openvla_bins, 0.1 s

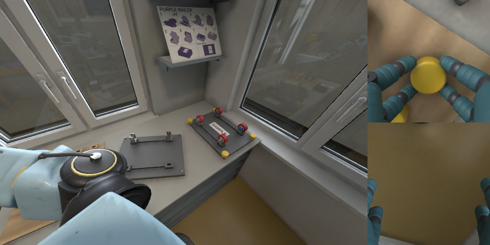R 328 674 277, 0 75 66, 57 -54 62, 112, tips 19 -66 131, 19 66 131, -19 66 131, -19 -66 131. L -476 332 610, 7 69 72, 82 37 -43, 24, tips 19 19 131, 19 -21 131, -19 -21 131, -19 20 131. Base. Head 44 41. Camera 1340, 0 -76 -65

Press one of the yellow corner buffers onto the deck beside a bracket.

128 128 128 128 128 128 255 128 128 128 128 128 128 128 128 128 128 128 128 128 128 128 128 128 128 21 128 127 127 128 130 127 128 130 127 128 126 127 128 128 128 128 128
